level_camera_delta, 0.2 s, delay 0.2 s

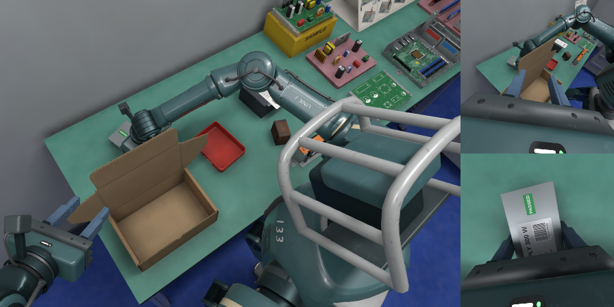R -202 951 506, -28 94 21, 57 -1 82, 82. L -197 610 193, 29 49 82, 94 0 -33, 46. Base. Camera 970, 8 89 46, 100 -9 0

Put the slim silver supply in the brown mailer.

R502459501500500500485 L500500500
